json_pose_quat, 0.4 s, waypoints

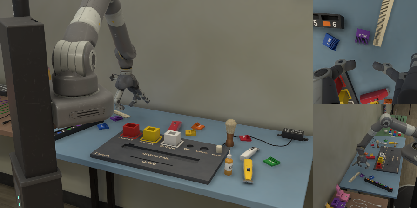R 438 456 75, 0 0 -100, 92 39 0, 42, tips 0 -35 158, 30 125 157, 0 31 160, -30 122 160. Base. Camera -284 -1195 732, 45 83 -33, 88 -47 0
{"arm": {"position": [0.438, 0.456, 0.075], "rotation": [0.001, 0.554, 0.833, -0.001], "gripper": 0.042, "thumb": [0.000, -0.035, 0.158], "index": [0.030, 0.125, 0.157], "middle": [0.000, 0.031, 0.160], "ring": [-0.030, 0.122, 0.160]}, "base": [0.000, 0.000, 0.000]}

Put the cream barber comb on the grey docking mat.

{"arm": {"position": [0.440, 0.584, 0.041], "rotation": [-0.002, 0.596, 0.803, 0.002], "gripper": 0.040, "thumb": [0.000, -0.033, 0.157], "middle": [0.000, 0.032, 0.160], "ring": [-0.030, 0.125, 0.156]}}
